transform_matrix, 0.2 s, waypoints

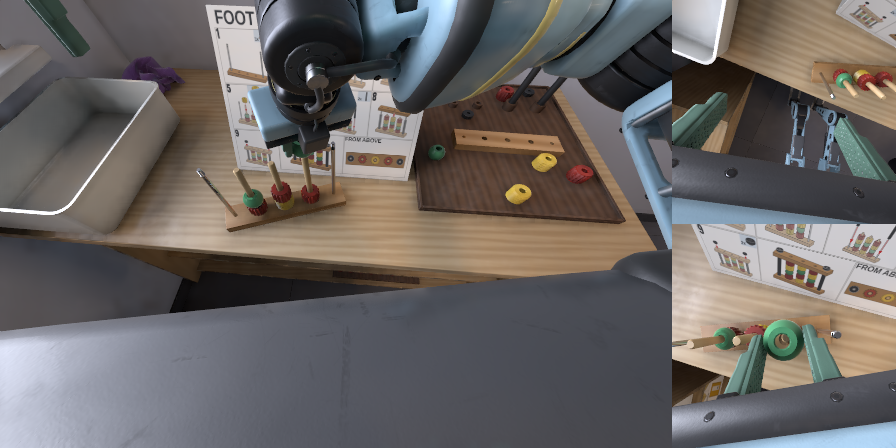R 486 21 939, 40 13 -91, 29 -96 0, 38. L 498 295 1085, -9 0 -100, 0 -100 0, 110. Base. Head -6 63. Camera 204 -6 1202, 45 -4 -89, -10 -100 0
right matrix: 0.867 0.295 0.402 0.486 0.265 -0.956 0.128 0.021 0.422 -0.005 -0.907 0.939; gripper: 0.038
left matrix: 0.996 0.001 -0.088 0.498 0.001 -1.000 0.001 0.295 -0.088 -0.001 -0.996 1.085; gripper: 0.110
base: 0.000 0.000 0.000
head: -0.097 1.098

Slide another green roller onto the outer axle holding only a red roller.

right matrix: 0.866 0.298 0.402 0.487 0.267 -0.955 0.132 0.021 0.423 -0.007 -0.906 0.906; gripper: 0.032
left matrix: 0.996 0.002 -0.086 0.498 0.002 -1.000 0.001 0.295 -0.086 -0.001 -0.996 1.085
